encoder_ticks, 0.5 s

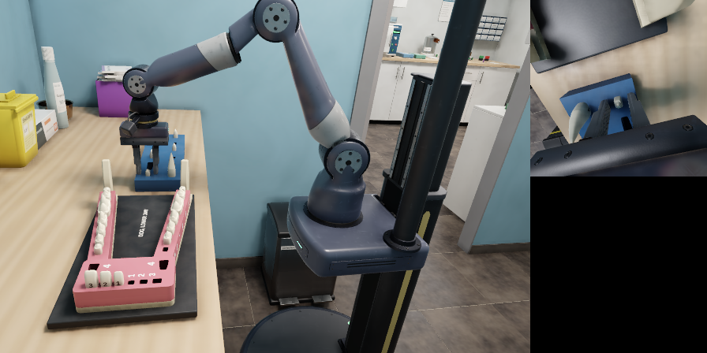R joints 11 38 75 0 67 80, 551 -94 52, 0 0 -100, 100 -2 0, 31. Torso joints 500. Base. Camera 457 803 453, -22 -88 -42, -98 20 8
2171,2484,2901,2045,2808,2960,31,500,0,0,2048

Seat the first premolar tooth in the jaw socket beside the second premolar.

2170,2485,2900,2045,2807,2961,2,500,0,0,2048
